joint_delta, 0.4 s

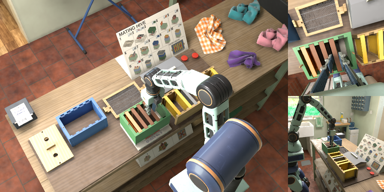R joints 10 17 15 118 -5 46 8, 436 27 1016, -1 1 -100, 1 -100 -1, 23. Torso joints 405. Base. Camera -152 502 2403, 42 -30 -86, -56 -83 2

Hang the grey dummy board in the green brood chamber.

R503491501496504513494500
